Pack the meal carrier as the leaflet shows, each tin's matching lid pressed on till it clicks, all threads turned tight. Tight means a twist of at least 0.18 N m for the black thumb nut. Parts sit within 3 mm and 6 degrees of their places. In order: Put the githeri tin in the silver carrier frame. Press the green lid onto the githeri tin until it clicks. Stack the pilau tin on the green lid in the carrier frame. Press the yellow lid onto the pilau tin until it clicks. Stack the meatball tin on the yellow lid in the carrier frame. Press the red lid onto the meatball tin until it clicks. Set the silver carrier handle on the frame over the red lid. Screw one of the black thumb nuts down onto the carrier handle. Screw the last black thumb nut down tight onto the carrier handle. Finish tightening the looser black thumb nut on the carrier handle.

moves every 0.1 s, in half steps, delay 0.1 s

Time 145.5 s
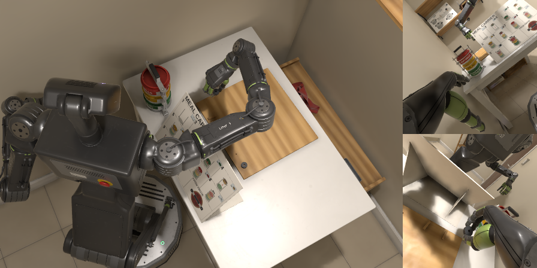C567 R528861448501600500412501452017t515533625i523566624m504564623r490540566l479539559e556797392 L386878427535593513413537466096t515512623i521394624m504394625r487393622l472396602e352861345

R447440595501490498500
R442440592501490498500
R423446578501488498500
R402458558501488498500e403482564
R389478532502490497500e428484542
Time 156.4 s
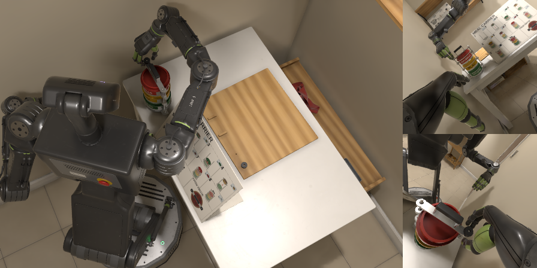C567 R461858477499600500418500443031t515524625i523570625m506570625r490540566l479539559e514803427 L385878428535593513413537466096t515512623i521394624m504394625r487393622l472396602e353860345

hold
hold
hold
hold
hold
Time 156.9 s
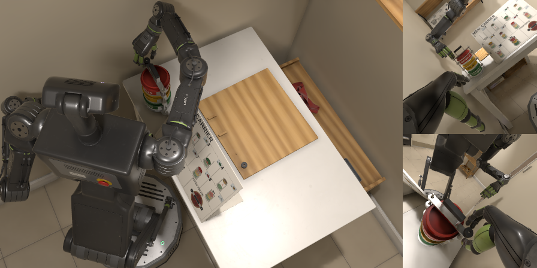C567 R461858477499600500427499432031t515524625i523570625m506570625r490540566l479539559e505803429 L386878427535593513414537466096t515512623i521394624m504394625r487393622l472396602e353860345

R497498500
hold
hold
hold
Rt500506499i500492500m500495500
Ri500491500
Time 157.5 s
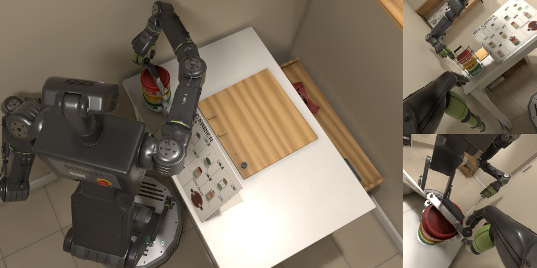C567 R461858477500600500427500432031t515524625i523570625m506570625r490540566l479539559e504803429 L385878427535593513414537466096t515512623i521394624m504394625r487393622l472396602e352860345

R501498496t500506500i500496500
Ri500501500m500495500
Rt500499500i500499500m500498500
Rt501504498i500497499m500498499
Rt501510497i499494499m500496498r500500497l500500498
Rt501514496i499493498m500495497
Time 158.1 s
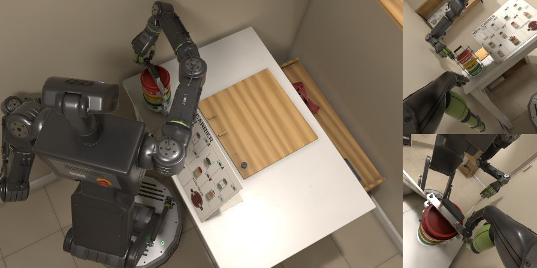C567 R460858477500600500427500432021t515528624i524563625m506564625r490540566l479539559e505803429 L385878427535593513414537466096t515512623i521394624m504394625r487393622l472396602e353860345

Rt501509498i499495499m500497499r500500497l501500497
Rm500497499r500500497
Rl501500498
Rm500496499r500500497l500500498
R502498497501516498500e523494495
R502498497501558498500r500501497l500500498
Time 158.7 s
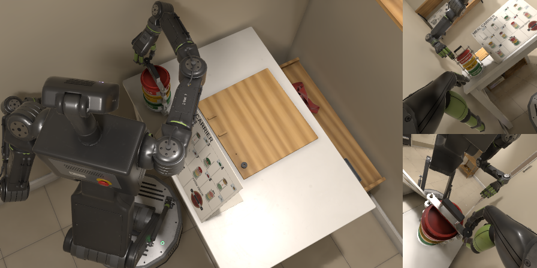C567 R460858477500600500426500433019t515529624i524563625m506564625r490540560l479539555e505803429 L385878428535593513414537466096t515512623i521394624m504394625r487393622l472396602e353860345

R504498498500596500500e614494461
R504498498500610503500t501510498i499495499r500501498l500501498
R502498497500608503500t501511497i499494498m500495498r500501498l500501498
R501496498499594502500t502512497i499493498m500494498e565460463
R500498500500584500500m500493497r499501499l500501499
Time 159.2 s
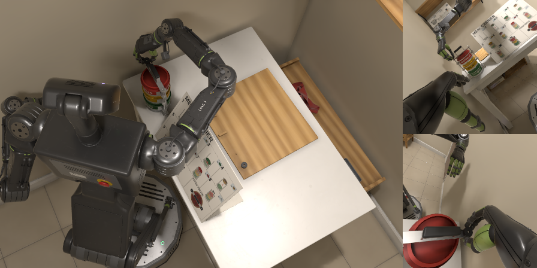C567 R461858477501600500401501512018t514530624i524563625m506565625r490541557l479540552e529800420 L385878427535593513414537466096t515512623i521394624m504394625r487393622l472396602e352861345

R500498500502564501500t503511497r499501499l500501499e520444485
R501498498502532501500
Rt502510497i499494498m499495498r500502499
Rt502507498i499495499m499496499
hold
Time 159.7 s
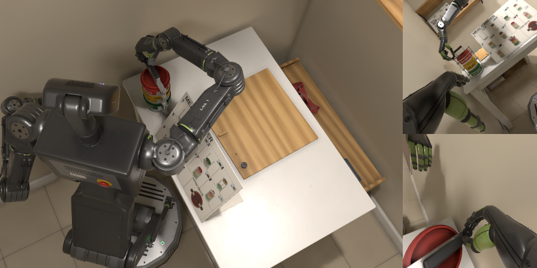C567 R460858477501600500412500547018t514530624i524563625m506564625r490543556l478542551e534790416 L385878427535593513413537467096t515512623i521394624m504394625r487393622l472396602e352861345

Rt502508498
Rt501506499i499496499m500497499
Rt500502500i500499500m500499500
Rt500499500i500501500m500501500
Rt500497500i500503500m500503500
Rt500495500i500505500m500505500
Rt500496500
Rt500498500i500504500r500499501l500499501
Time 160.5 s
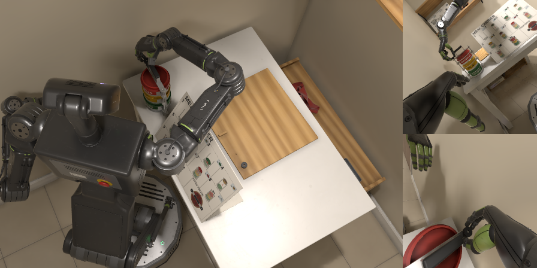C567 R461858477501600500412500547027t515526624i524567626m506568625r490543556l478541551e534790416 L385878427535593513413537467096t515512623i521394624m504394625r487393622l472396602e352861345

Rr500499502l501498503
R500498497500494500500r500498506l501498505
R500496497500466500500t500499500r500499504e497552505 Le500498500
R501496498502434501500r500499506e482588512
R504500498502412501500r500499505l500500502
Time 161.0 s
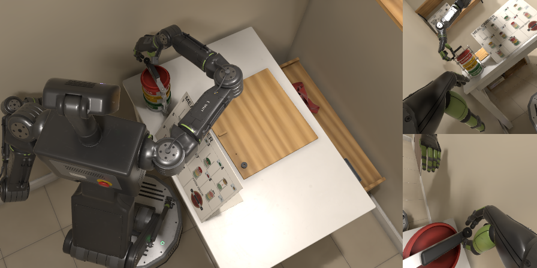C567 R460858477501600500405501531030t514524624i524570626m506569625r490541561l479539556e534794417 L385878427535593513414537467096t515512623i521394624m504394625r487393622l472396602e352861345

R503500500500400500500
R501498498500392500500l500500502
R498498496500390500500m501501500r500500501
R498496496500408500500l500500502
R500494497501452498500
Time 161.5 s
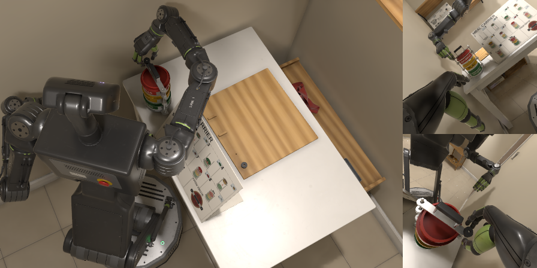C567 R461858477499600500419499442031t514524624i524570626m506570625r490540566l478539558e513805427 L385878428535593513414537466096t515512623i521394624m504394625r487393622l472396602e352860345

hold
hold
hold
Rl501500500
R498498499t501504500i500494500m500495500
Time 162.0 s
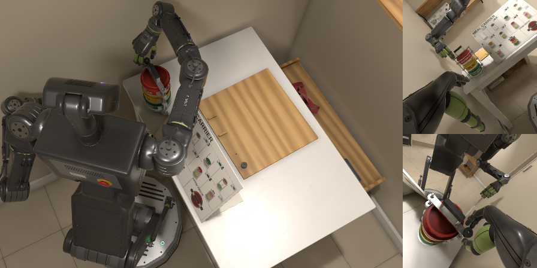C567 R461858477500600500427500432031t514524624i524570626m507570625r490540566l478539559e505804429 L386878427535593513413537466096t515512623i521394624m504394625r487393622l472396602e352860345

hold
R501500498i500494500m500495500
Rt500503501i500495500m500495500
R501498498t500503501i500498500m500495500
R501498498t500504500m500500499
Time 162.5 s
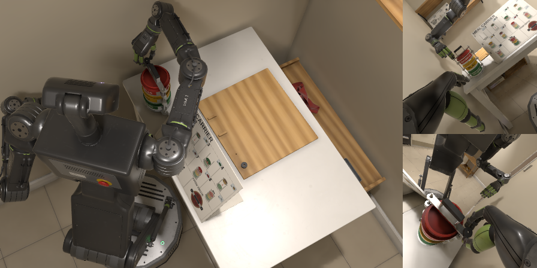C567 R461858477500600500427500432022t515528625i524564626m507565626r490540566l479539559e505804429 L385878427535593513414537466096t515512623i521394624m504394625r487393622l472396602e352860345

Rt500505499i499496499m499497499
Rt501510497i498493498m499495498r500500497l500500498
Rt501513496i498490497m499491497
Rt501513496m500492497r500500497l501500497
Rt501514496i499489497m500491497r500500497
Rt500514496r500500497l501501498
R501498498500504500500i498491497r500500497l500500498
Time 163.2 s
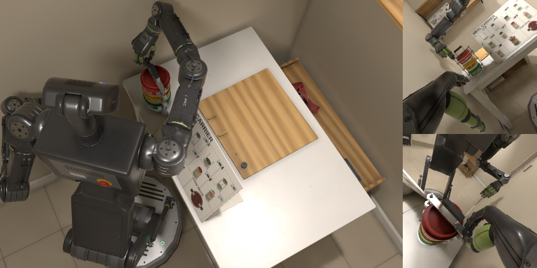C567 R461858477500600500427500432018t516530624i525562626m506564625r490540562l479539556e505804429 L385878427535593513414537467096t515512623i521394624m504394625r487393622l472396602e352860345

R503498500500540500500e553498484
R503498500500584500500r500500497l500500498
R504498498500608500500e618502454
R504498498502610501500
R503498500500602503500r499501498l500501498e582474457
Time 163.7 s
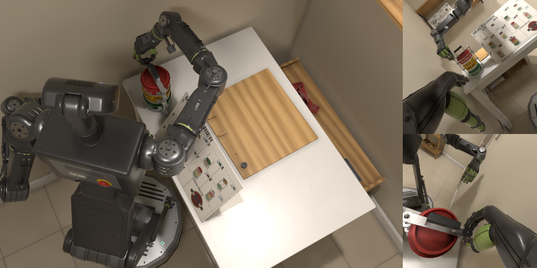C567 R460858477501600500401501486018t514530624i524562626m506563626r491540558l479540553e521805423 L385878427535593513414537467096t515512623i521394624m504394625r487393622l472396602e352860345

R503498500500588503500
R501498498500576500500e538454478
R501498498500546500500t503515496r500502499l500501499
hold
Rt503513496i499492498m500493497
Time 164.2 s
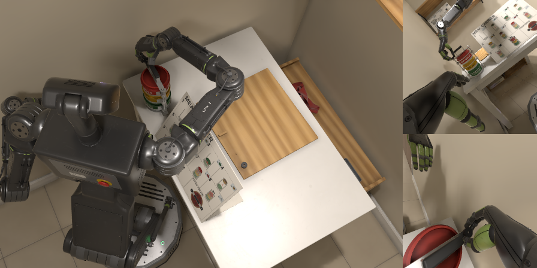C567 R460858477501600500412501547018t513529624i524562625m506563626r490542556l478541551e535796416 L385878427535593513414537466096t515512623i521394624m504394625r487393622l472396602e352860345

Rt503510497i499494498
Rt502507498i499495499m500496498
Rt500502500i499499500m500499500
Rt499499500i500501500m500501500
Rt499497500i500503499m500503500
Rt500495500i500506500m500505500l500500501
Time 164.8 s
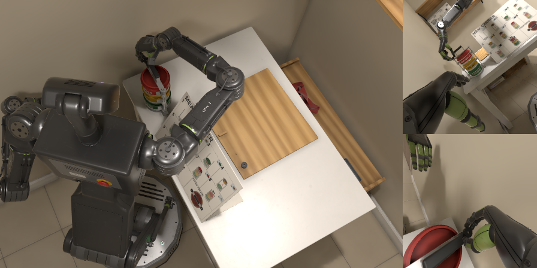C567 R460858477501600500412500547021t514527625i524563626m507565626r490543556l478542551e535796416 L385878427535593513414537467096t515512623i521394624m504394625r487393622l472396602e352860345

Rt501495500i499508500m500506500r500499502l500499501
Rt501497500i499506500m500504500r500498506l501498505
Rt501500500i500502500r500499505l500499504
R500498497502492501500r500499503l501498504
R500498497500462500500i500499500m500499500r500500502l501498503e489540505
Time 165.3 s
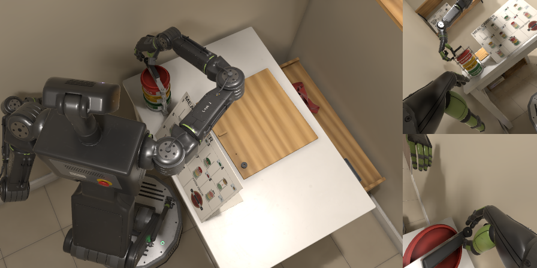C567 R461858477501600500411500546032t514523624i524570626m507571626r490541561l478540555e535796416 L385878428535593513414537466096t515512623i521394624m504394625r487393622l472396602e352860345

R501498498500432500500r500500502l501499503
R501498498500412500500r500500502
R501496498502398501500r500500502
R500500497500390500500r500500502l500500501
R498500499500388500500r500500502
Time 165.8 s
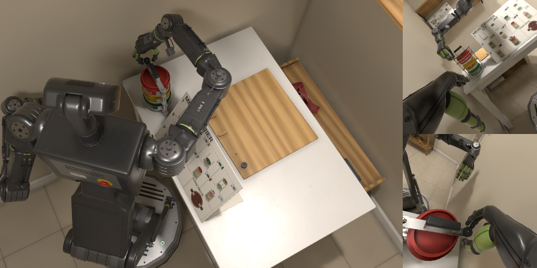C567 R461858477500600501403500475031t515524624i524570626m507570626r490541564l479539558e524806422 L385878428535593513413537467096t515512623i521394624m504394625r487393622l472396602e352861345

R497496498500414500500
R498494496501458498500
R503496495501488498500e484488506
R507498497
hold
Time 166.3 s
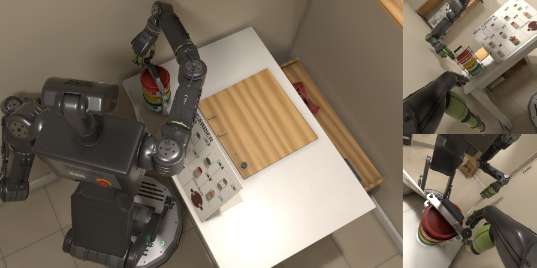C567 R460858477500600500427500432031t515524624i524570626m507570626r490541565l479539559e505805429 L385878427535593513414537467096t515512623i521394624m504394625r487393622l472396602e352860345

hold
Rt500505500i500494500m500494500
R500500497
Rt500505500i500494500m500494500
Rt500505500i500495500m500495500
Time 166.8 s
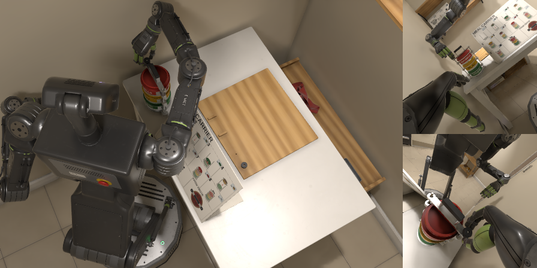C567 R461858477500600500427500432022t515527625i524565626m507565626r490541565l479539559e504804429 L385878428535593513414537466096t515512623i521394624m504394625r487393622l472396602e352860345

Rt501505499i500497499m500497499
Rt501510497i499496498m499495497r500500498l500501498
Rt502515495i499494497m499493496r500500497l501500497
Ri499494498l501501497
Rt502514496i499493498m500493497r500500497l501501497
Rr500500497
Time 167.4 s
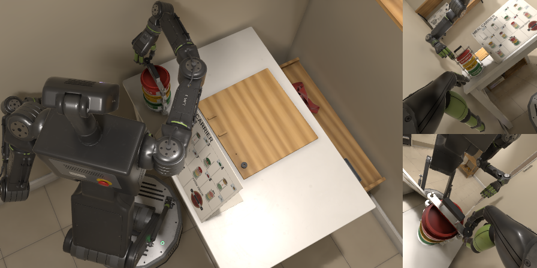C567 R461858477500600500427500432019t515530624i524563625m506563625r490541563l479539556e504804429 L385878428535593513414537466096t515512623i521394624m504394625r487393622l472396602e352860345

Rl500500498
Rr500500497l500500498
R502496497500524500500
R502496497501568498500r500501497l500501498
R502496497500600500500e616508457
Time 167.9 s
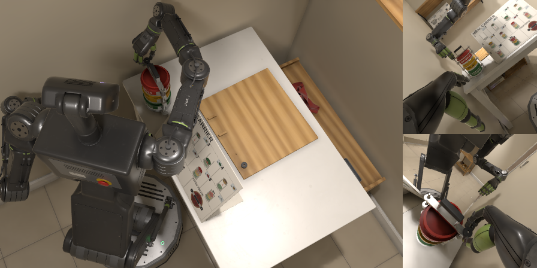C567 R461858477501600500418501442019t515529624i524563625m506563625r490541559l479540553e507805429 L385878428535593513414537466096t515512623i521394624m504394625r487393622l472396602e352860345

R502496497499612502500
R502496497499606502500t501514496m500493498r499501499l500501499e594482451
R502498497502594501500
R501498498502584501500e546458474
R501498498500556503500
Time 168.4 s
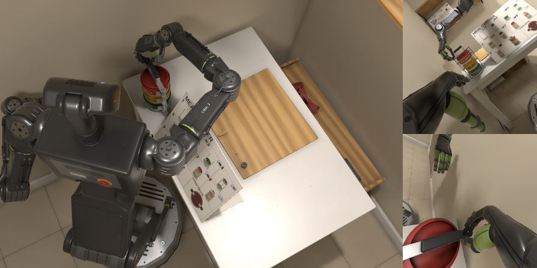C567 R461859477501600500405501531019t514530624i524563625m507564625r490542557l478541551e532802418 L385878427535593513414537466096t515512623i521394624m504394625r487393622l472396602e352860345

R501498498
R501498498500504500500
hold
Rt502511497r500501499
Rt501505499i500497499m500497499
Rt500499500i500501500m500501500r500499500
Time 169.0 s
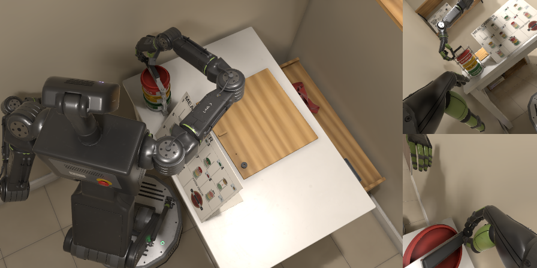C567 R461858477500600500412500547019t514530624i524563625m507563626r490542556l478542551e535798415 L385878428535593513414537466096t515512623i521394624m504394625r487393622l472396602e353859345

Rt500497500i500503500m500503500r500499500
Rt500496500i500505500m500505500
Rt500496500
Ri500503500m500504500r500500502l500499501
Rr500499504
R500498497500498500500l501498505
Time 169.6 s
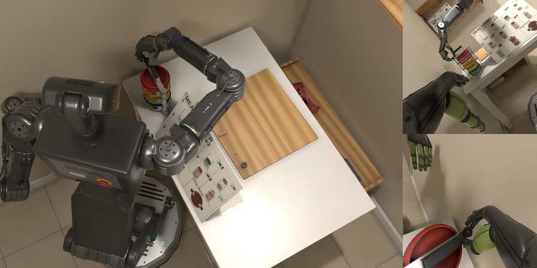C567 R461858477500600500412500547029t514524624i524568625m507569626r490542557l478541551e535798415 L385878428535593513414537466096t515512623i521394624m504394625r487393622l472396602e353859345

R501498498500472500500i500501500r500499506l501499503
R501498498500438500500
R500498497500416500500r500500504l501499503
R500498497502402501500r500500502
R500498497502394501500t501500500r500500502
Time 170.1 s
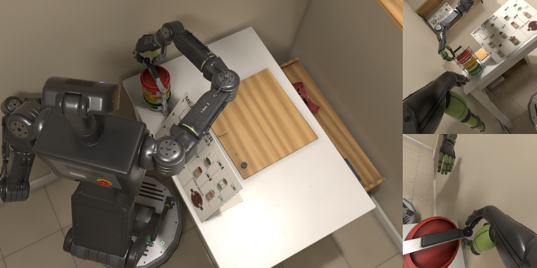C567 R461858477500600500400500510031t514524624i524570625m507570626r490540564l479539556e530804419 L385878427535593513413537466096t515512623i521394624m504394625r487393622l472396602e353859345

R500498497503390500500l500500502
R498496496501402498500
R500496497500442500500
hold
hold
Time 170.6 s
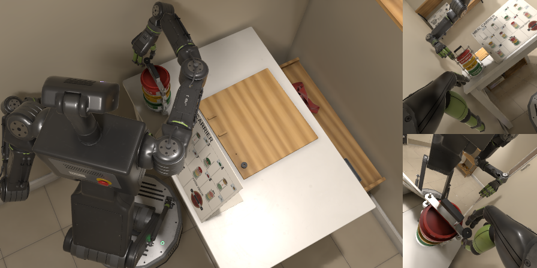C567 R460858477499600500426499432031t515524624i524570625m507570626r490540566l479539559e505805429 L385878428535593513414537466096t515512623i521394624m504394625r487393622l472396602e353859345

hold
R502498497501500498500
Rt500502500i499499500m500497499
Rt500504500i499496500m500494499
Rt500504500m500495500
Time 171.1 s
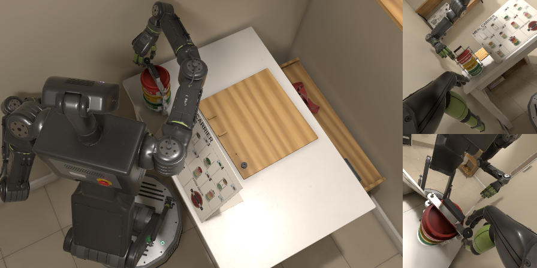C567 R461858477500600500427500432031t515524624i524570625m507570625r490540566l479539559e505805429 L385878427535593513414537466096t515512623i521394624m504394625r487393622l472396602e353859345

Rt500504500i500496500m500496500
Rt500499500i500496500m500496500
Ri500496500m500496500
Ri500496500m499500500
Rt500505499i500500499m500498499
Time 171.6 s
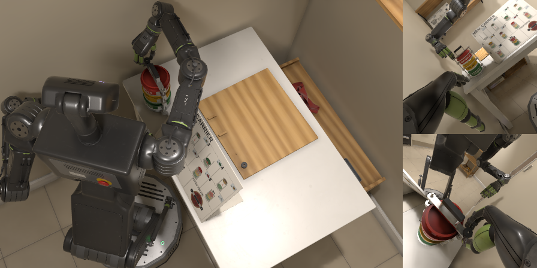C567 R461858477500600500427500432022t515526624i523563625m507564626r490540566l479539559e505805429 L385878427535593513414537466096t515512623i521394624m504394625r487393622l472396602e353859345

R503498500t500509498i500500499m500497498r500500497l500501498
Rm500497499l501500497
Ri500497500m500496499r500500497
Rt501507498i499496499m499495498r500500497l501501498
R501496496500502500500t501508499r500500497l501501498
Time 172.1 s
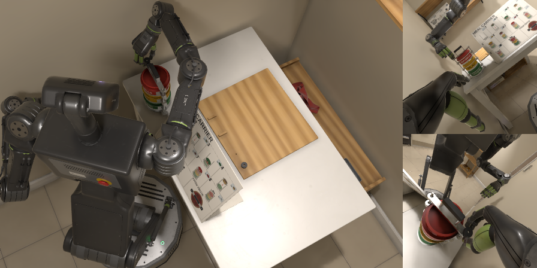C567 R461858477500600500427500432020t515529624i524564625m506564625r490540563l479539556e504805429 L385878428535593513414537466096t515512623i521394624m504394625r487393622l472396602e353859345

R502496497500532500500i499496499m500494498l500500498e543500491
R501498498500576500500t501509498r500500497l500500498
R502498497500604500500t500510497i500496499l500500498e617504456
R502496497500610500500t501512497i499495499m499494498r500501497l500501498
R502496497499604502500i499494498m499493497e585480457
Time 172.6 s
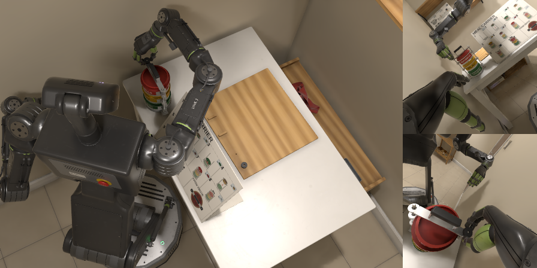C567 R461858477501600500404501472019t515529624i523563625m507563625r490540559l479540553e520805424 L385878427535593513414537466096t515512623i521394624m504394625r487393622l472396602e352860345

R501498498500590503500t502512497l500501499e560466467
R501498498502580501500r500501499l500501499
R501498498502552501500
hold
Rr499501499
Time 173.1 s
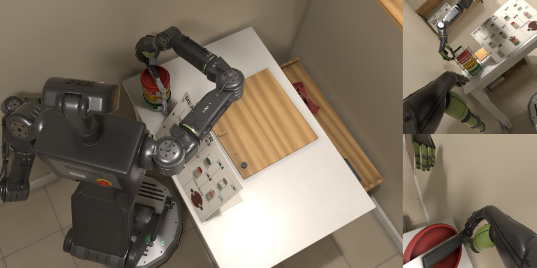C567 R460858477500600500411500546018t515530624i523563625m506563625r490541557l478541551e535798416 L385878427535593513414537466096t515512623i521394624m504394625r487393622l472396602e352860345

hold
Rt501507498i499496499m500495498
Rr500501499l500501500
Rt500504499i500498499m500497499
Rt500501500i500499500m500499500r500499500l500499500
Rt500498500i500502500m500502500r500499500l500499500
Rt500496500i500504500m500504500
Rt500496500i500504500m500504500
Ri500503500m500503500
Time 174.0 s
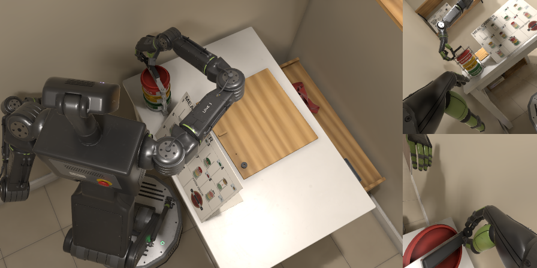C567 R461858477500600501412500547024t515526624i524566625m506566625r490542556l478541551e535798416 L385878427535593513414537467096t515512623i521394624m504394625r487393622l472396602e352860345

Ri500502500m500503500r500499502l500500502
Rt500499500i500502500r500499506l501499503
R500496497500484500500r500499505l501498506
R501496498500452500500e480542511
R501498498500426500500r500500502l500500503e462560519
R502500497500408500500r500500502l500500502
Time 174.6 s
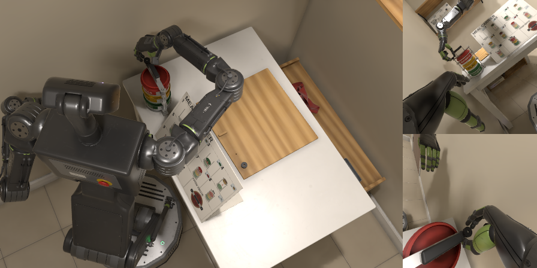C567 R461858477501600501405500532030t515524624i524569625m506570625r490540561l478539556e534801417 L385878427535593513414537466096t515512623i521394624m504394625r487393622l472396602e352860345

R501498498500396500500r500500502
R498498499502390501500r500500502l501500502
R497498498502392501500r500500502e378478548
R500496497501424498500r500500502
R501494498501468498500
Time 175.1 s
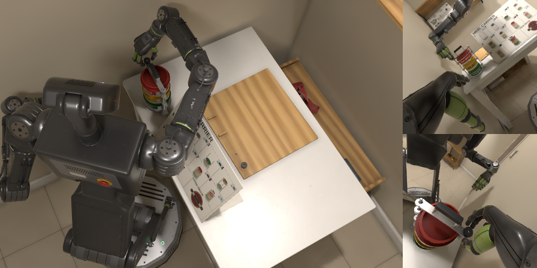C567 R461859477499600500418499443030t515524624i524569625m506570625r490540564l479539559e510806428 L385878428535593513413537466096t515512623i521394624m504394625r487393622l472396602e352860345

Rr500500501
hold
hold
hold
R500498497t500505500i500492500m500495500
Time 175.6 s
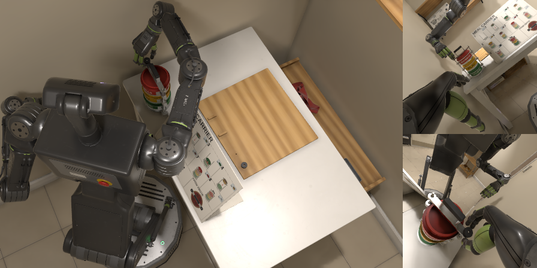C567 R461858477499600500427500432030t515524624i524569625m506570625r490540566l479539559e505804429 L386878427535593513413537466096t515512623i521394624m504394625r487393622l472396602e352860345

hold
Ri500496500
Rt500501500i500499500m500495500
Rt500502500m500499500
Rt501506498i499496499m500498499r500500498l500500499
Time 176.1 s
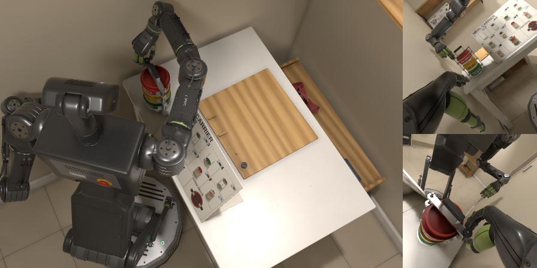C567 R461858477500600500427500432022t515528624i524564625m506564626r490540566l479539559e505804429 L385878427535593513414537466096t515512623i521394624m504394625r487393622l472396602e352860345

Rt501510497i499494499m500497498r500500497l500500497
Rl501500497
Rm500496498r500500497
Rr500500497l501501498
Rl500500498
Rm500496499r500500497l500500498
R502496497501516498500l500500498
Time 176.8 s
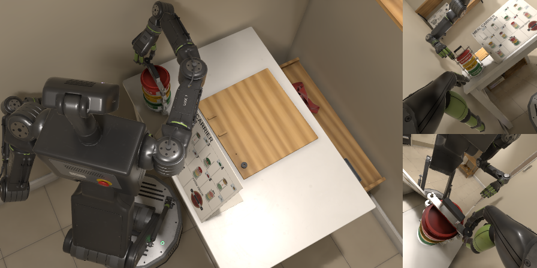C567 R461858477500600500427500432019t515529624i524563626m506564625r490540561l479540555e505804429 L385878427535593513414537467096t515512623i521394624m504394625r487393622l472396602e352860345

R501498498501558498500
R504498498500596500500r500501498l500501498e611508461
R504496498499610502500
R504498498499608502500t501510498i499493498m500495499r500501498l500501498
R501498498502596501500t502511498m500494498r500501498e572474461
